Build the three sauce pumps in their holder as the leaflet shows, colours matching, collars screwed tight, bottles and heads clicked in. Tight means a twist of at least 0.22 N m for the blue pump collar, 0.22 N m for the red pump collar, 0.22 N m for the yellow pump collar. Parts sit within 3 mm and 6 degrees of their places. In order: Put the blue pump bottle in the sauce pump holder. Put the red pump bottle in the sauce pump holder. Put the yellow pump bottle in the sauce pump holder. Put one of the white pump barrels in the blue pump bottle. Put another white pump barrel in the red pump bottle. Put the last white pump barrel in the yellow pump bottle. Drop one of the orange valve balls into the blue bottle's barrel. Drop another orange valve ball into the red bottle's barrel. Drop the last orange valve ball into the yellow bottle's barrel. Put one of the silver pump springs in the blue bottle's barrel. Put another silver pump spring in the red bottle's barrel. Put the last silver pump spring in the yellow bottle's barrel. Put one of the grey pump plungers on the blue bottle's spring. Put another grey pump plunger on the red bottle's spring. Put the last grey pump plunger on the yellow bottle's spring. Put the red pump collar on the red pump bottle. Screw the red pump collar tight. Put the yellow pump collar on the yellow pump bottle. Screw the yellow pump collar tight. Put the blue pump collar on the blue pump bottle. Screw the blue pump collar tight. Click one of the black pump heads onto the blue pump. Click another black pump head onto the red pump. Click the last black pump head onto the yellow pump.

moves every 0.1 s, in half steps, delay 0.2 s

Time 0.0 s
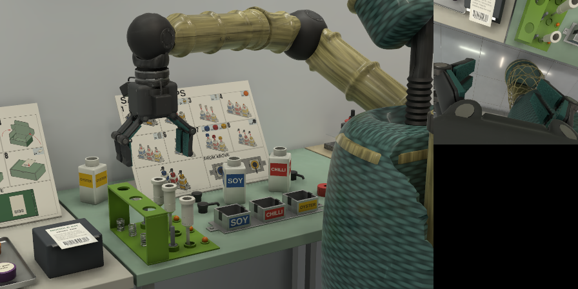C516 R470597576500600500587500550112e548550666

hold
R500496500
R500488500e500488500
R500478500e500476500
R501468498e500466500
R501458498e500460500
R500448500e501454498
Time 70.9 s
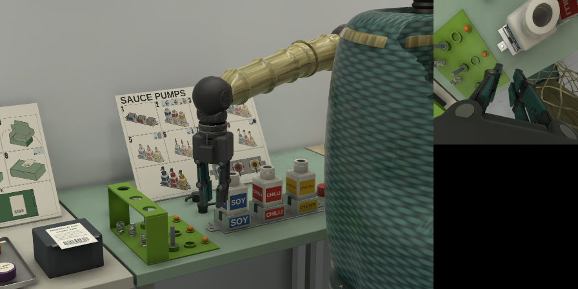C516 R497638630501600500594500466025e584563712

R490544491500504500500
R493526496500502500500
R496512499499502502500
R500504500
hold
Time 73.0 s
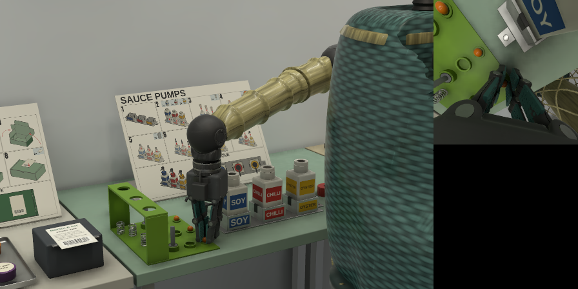C516 R494656627500600500592500461012e578575709

R501462504500496500500
R503432511500488500500
R507410519501482498500
R511400526501476498500e530444513
R513400533501470498500e539450515
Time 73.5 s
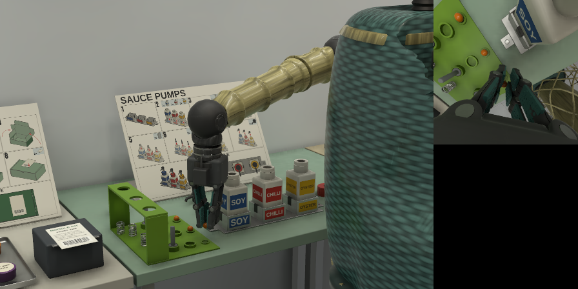C516 R494645629499600500594501467012e579570710

R517408542499462498500e544456515
R519420551498454499500
R524450563500446500500
R525478572501438498500
R524498567501442498500
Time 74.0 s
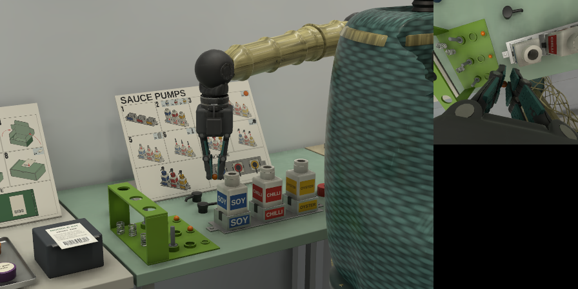C516 R498623639500600500600500497012e591556714

R519508555501452498500e549516516
R516512540502462501500
R511514528502474501500
R506508516500486500500
hold
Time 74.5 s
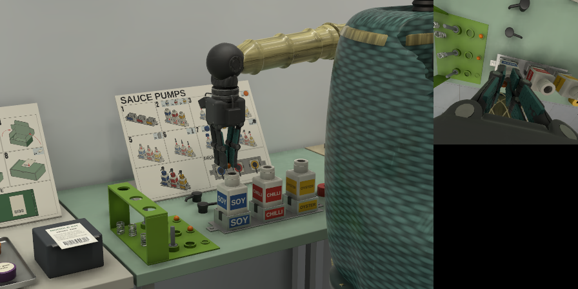C516 R505622655500600500589500546012e605557718

R500500500501498498500
hold
hold
R504506493
R508510488
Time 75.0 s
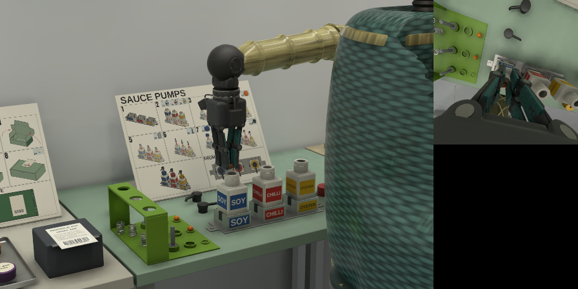C516 R505623657501600500586500550012e607558719

R507510491499500502500
R503508497
R502506499
R501504498
hold
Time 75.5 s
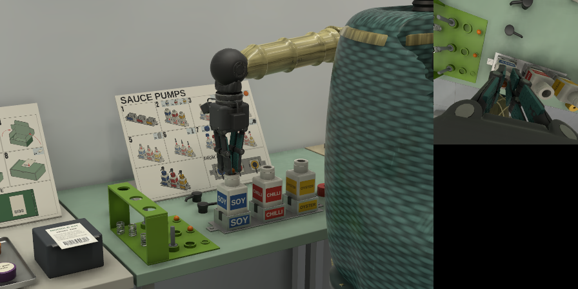C516 R506625655500600499587501550012e608559719

hold
hold
R500500500500500500510
hold
hold
hold
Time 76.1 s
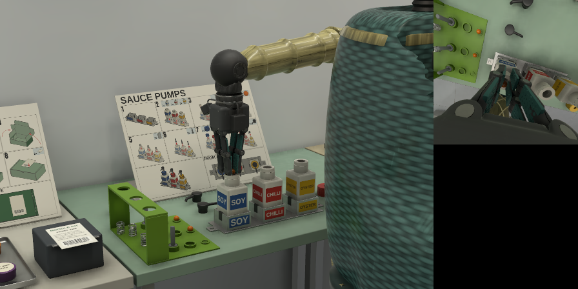C516 R506625655500600499587501550017e608559719

R495492496500508500500
R486478492501518498500
R473472484502536499500e465482490
R461480476502554499500e450488486
R455492475502564499503
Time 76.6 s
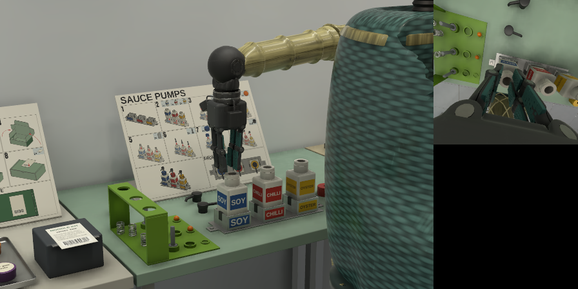C516 R504622654500600500591500541022e606557718

R451500474502568499500
R456518473502564501500
R461544476502558501500e451520484
R466570482502550501500e458540488
R469590485502542501500e462550489
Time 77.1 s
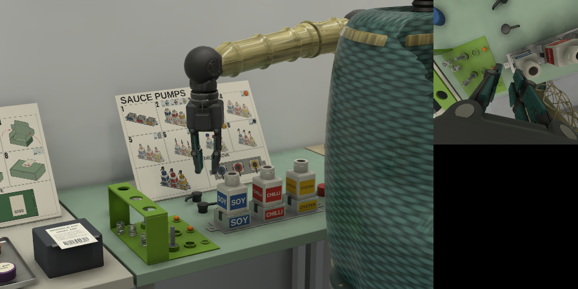C516 R492623647502600501598498483025e591554714

R475592487502536501500e466548488
R482580489502528501500
R488562492502520501500
R491544495502512501500
R495528496500506500500
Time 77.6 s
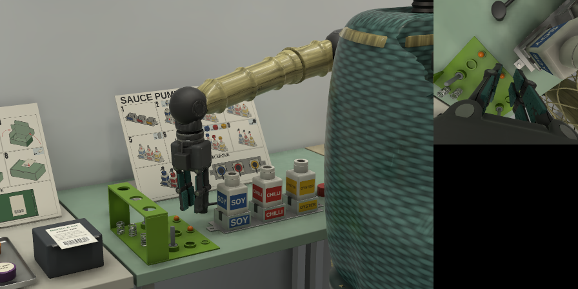C516 R486644644504600502587497451025e580566710

R498514499
hold
hold
R501500498
hold
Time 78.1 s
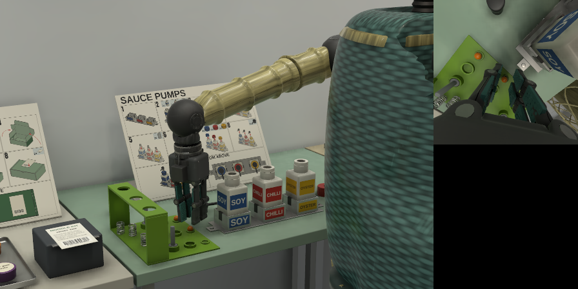C516 R484651643504600502584497446025e578570709

hold
hold
R501510498499500502500e504518501
R501522498499500504500e506524502
R502526499
R500520500
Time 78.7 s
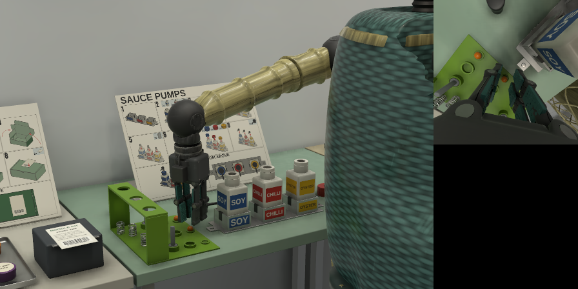C516 R484651643504600502584498446025e578571709

R500510500
R500504500
hold
R501500498500500500475
hold
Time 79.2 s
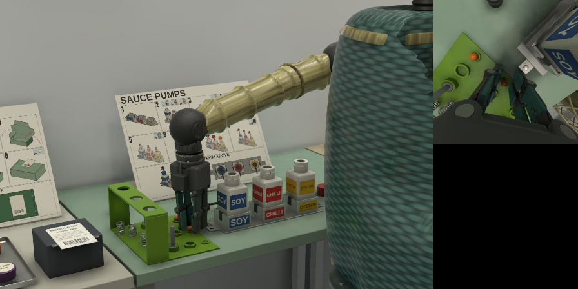C516 R485656643502600501584499446025e579574709

hold
R500500500
hold
hold
R500484500
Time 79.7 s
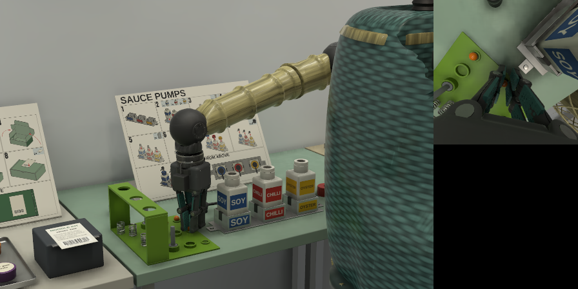C516 R485656643502600501584499446012e579574709

R502462501500498500500
R509436505500494500500
R514418508500490500500
R520406512500486500500e530452513
R523404515500482500500
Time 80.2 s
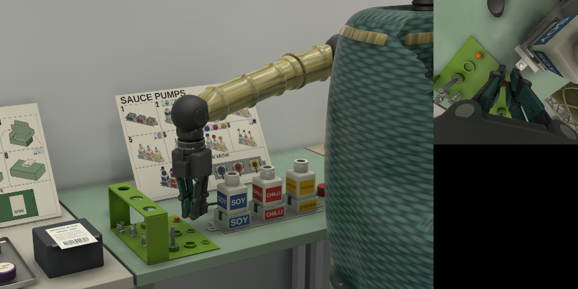C516 R486646644502600502586499449012e580569710

R529408516498480499500
R531416521499476498500
R544440529501466498500e552472515
R557466539500456500500
R574486548500446500500
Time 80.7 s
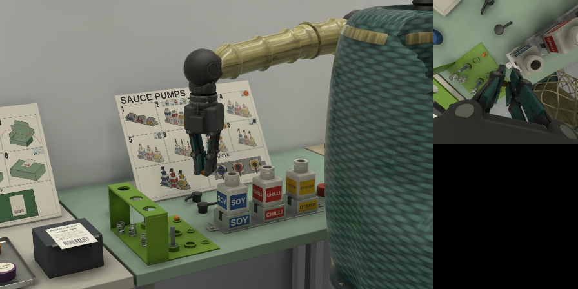C516 R493622648501600502595500467012e590554714

R582496555500440500500
R582504555501438498500e602512521
R579508552501440498500e599516516
R568512545501450498500e585514510
R554512536501460498500e573514508
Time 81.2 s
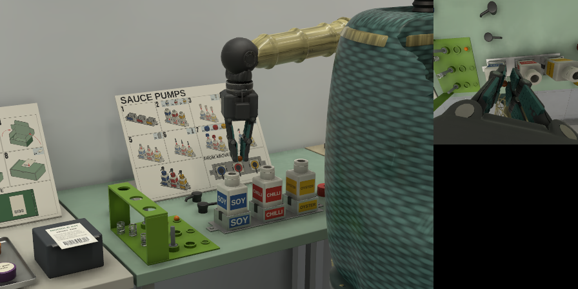C516 R514619662499600502598500520012e616554720

R538512526501470498500
R524512517500478500500
R512508508500488500500
R505502504
hold
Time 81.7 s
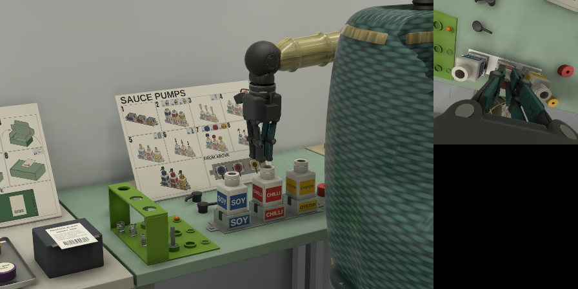C516 R526622669499600502587500549012e634558721

hold
R501500498
hold
R500500500
hold
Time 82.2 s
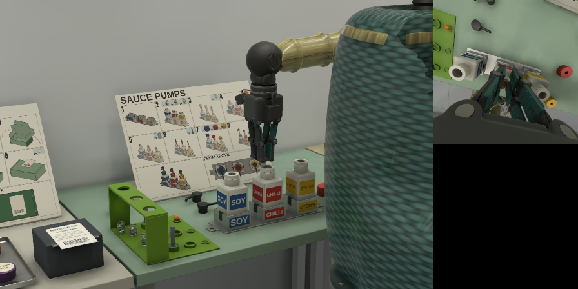C516 R527623670499600502587500550012e635558721

R501500498
R503504490
R507506483502498499500
R506508485
R503508490500500500500
R502506494
R501504498
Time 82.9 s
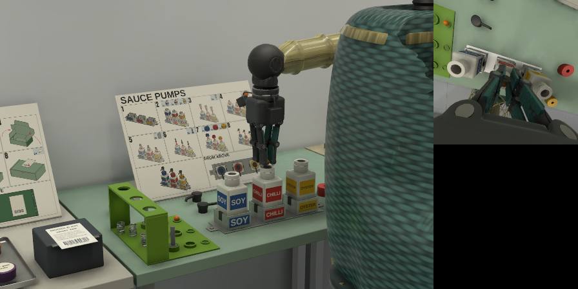C516 R528624667499600503586499551012e634558721

hold
hold
hold
R501500498500500500510
hold
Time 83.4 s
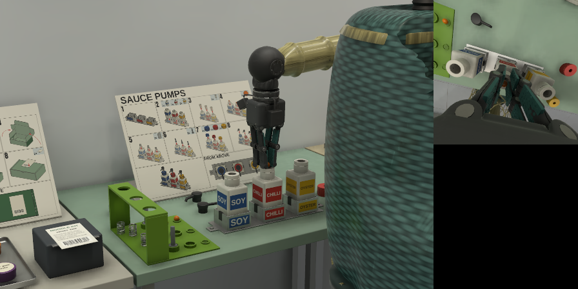C516 R528625667499600502586500550012e634558721

hold
R500498500
R498496499
R486486498500506500500
R470478496500516500500
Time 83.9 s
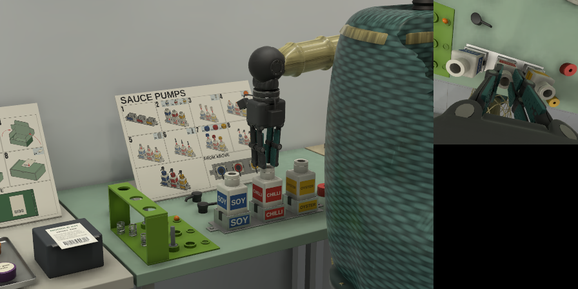C516 R528625667499600502586500550022e634558721

R442478492500530500500e439490495
R416484487498544499503e413494492
R401492484498552501500e401498488
R397496483499554502500e399496484
R403508483499552502500e405500481
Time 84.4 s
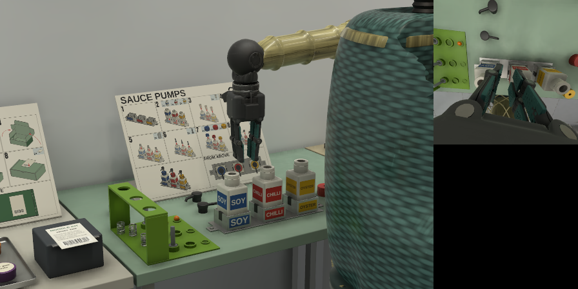C516 R516621665500600502595500530023e621556721

R413522485499548502500e418514483
R422548488499540502500
R432574489499536502500
R440586491499532502500
R446586493499528502500
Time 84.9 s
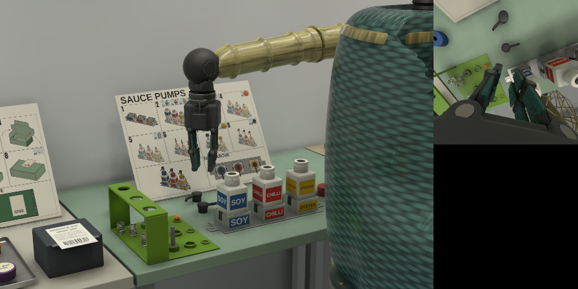C516 R489627661501600500598499481025e596558716

R456576494501524502500
R468564495501518502500e470544487
R478548498501512502500
R486536498499508502500
R494518500
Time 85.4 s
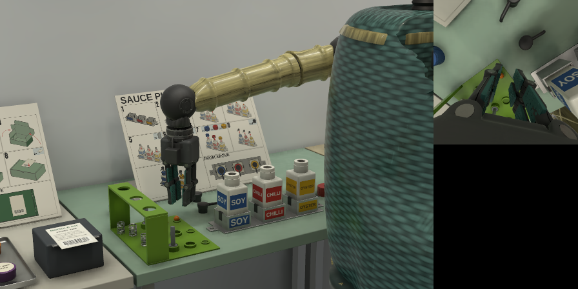C516 R477647659501600500591499459025e583570711

R498508499
hold
hold
hold
R500512500
R500524500
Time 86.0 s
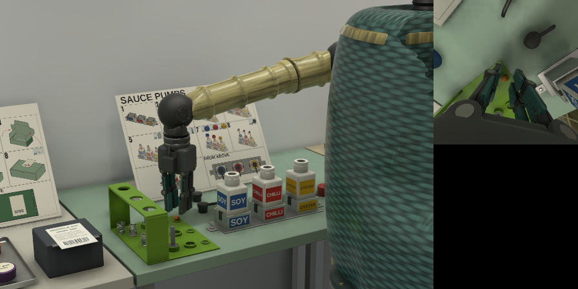C516 R475651659500600500590500457025e581573711

R500526500
R500518500
R500510500
R500504500
hold
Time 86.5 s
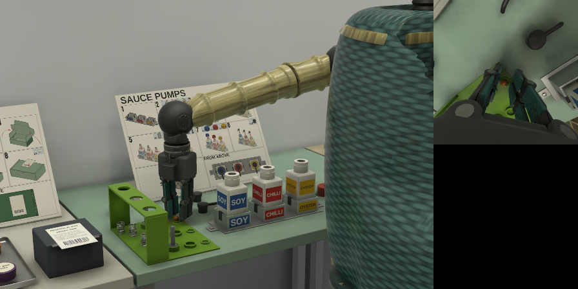C516 R475656659500600500590500457025e581575710

R500500500500500500475
hold
hold
R498502499
hold
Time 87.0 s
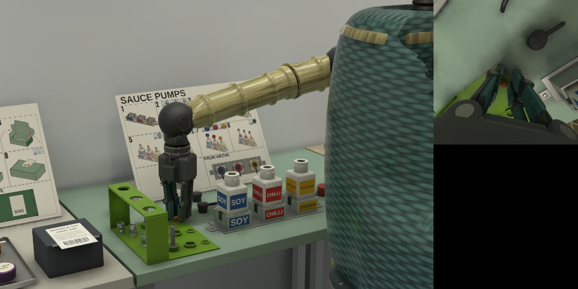C516 R475656660500600500590500457013e581576710

hold
R502482499
R508462500500498500500
R523438507500492500500e525468513
R538422513500486500500e539460517
